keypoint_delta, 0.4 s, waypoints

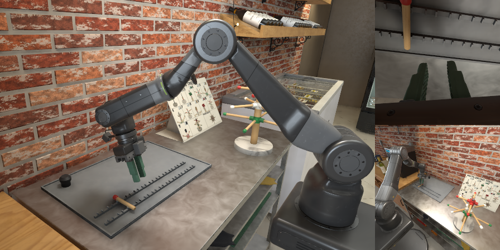R -136 473 772, 30 94 -15, 38 2 92, 26. Base. Camera 577, 2 35 94, 100 -5 0

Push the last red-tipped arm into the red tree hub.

R462537469482501493501499483 B500500500
